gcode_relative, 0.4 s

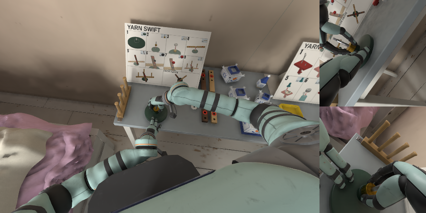R 429 -136 42, -1 -1 -100, 66 75 -1, 20, tips 13 24 104, 18 57 105, 3 57 105. L 323 -70 0, 9 11 -99, -86 51 -2, 25, tips 46 -87 63, 22 -121 80, 4 -129 83. Base. Camera 110 -17 671, 46 -19 -87, -33 -94 4

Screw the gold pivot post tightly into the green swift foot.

T1 G91 G1 X0.9 Y0.4 Z0.2 A0.3 B0.1 C-39.5 S5.6
T2 G91 G1 X-0.2 Y0.4 Z0.1 A0.0 B0.0 C0.0 S21.8
T2 M100 (index) 0.5 0.1 1.0
T2 M100 (middle) 0.1 -0.2 2.3
